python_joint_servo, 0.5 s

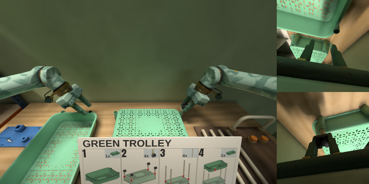R joints 104 47 -105 81 -88 80 94, 571 -246 913, 0 38 -93, -100 1 0, 26. L joints 102 56 -99 88 -87 82 92, 542 261 933, 0 -47 -88, 100 1 -1, 45. Torso joints 273. Base. Head 0 38. Camera 180 0 1320, 79 0 -61, 0 -100 0
right.servo_j([1.819, 0.828, -1.826, 1.410, -1.541, 1.396, 1.648])
right.gripper.move(0.026)
left.servo_j([1.779, 0.975, -1.721, 1.527, -1.513, 1.432, 1.607])
left.gripper.move(0.045)
torso.move(0.273)
base.move(0.000, 0.000, 0.000)
head.move(0.001, 0.660)

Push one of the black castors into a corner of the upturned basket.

right.servo_j([1.772, 0.816, -1.825, 1.393, -1.542, 1.354, 1.650])
right.gripper.move(0.016)
left.servo_j([1.778, 0.974, -1.721, 1.525, -1.512, 1.433, 1.606])
